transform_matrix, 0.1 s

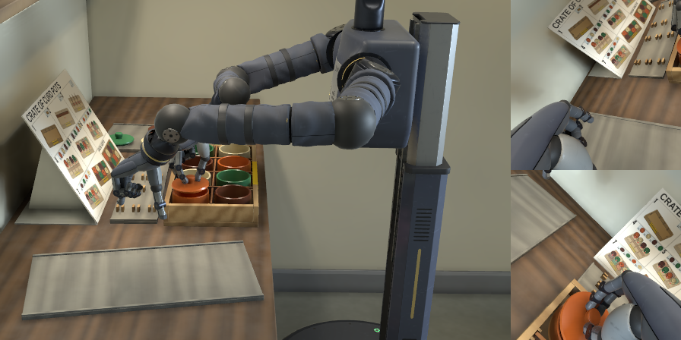R 466 173 102, 0 0 -100, 98 19 0, 14, tips 15 33 124, 25 62 125, 6 62 125, -10 42 56, -22 42 51. L 542 452 151, 0 0 -100, -83 56 0, 66, tips 15 9 124, 15 -102 125, 6 -44 74, -10 -40 66, -21 -39 60. Base. Camera 326 1789 762, -1 -93 -37, -100 0 2
right matrix: -0.191 0.982 -0.002 0.466 0.982 0.191 -0.001 0.173 -0.001 -0.002 -1.000 0.102; gripper: 0.014; thumb: 0.015 0.033 0.124; index: 0.025 0.062 0.125; middle: 0.006 0.062 0.125; ring: -0.010 0.042 0.056; little: -0.022 0.042 0.051
left matrix: -0.564 -0.826 0.000 0.542 -0.826 0.564 0.003 0.452 -0.002 0.002 -1.000 0.151; gripper: 0.066; thumb: 0.015 0.009 0.124; index: 0.015 -0.102 0.125; middle: 0.006 -0.044 0.074; ring: -0.010 -0.040 0.066; little: -0.021 -0.039 0.060
base: 0.000 0.000 0.000

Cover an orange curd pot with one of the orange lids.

right matrix: -0.191 0.982 -0.002 0.466 0.982 0.191 0.001 0.172 0.001 -0.002 -1.000 0.101; gripper: 0.000; thumb: 0.017 0.053 0.117; index: 0.023 0.051 0.122; middle: 0.005 0.051 0.120; ring: -0.010 0.043 0.056; little: -0.021 0.041 0.051
left gripper: 0.067; thumb: 0.015 0.010 0.124; little: -0.021 -0.039 0.059
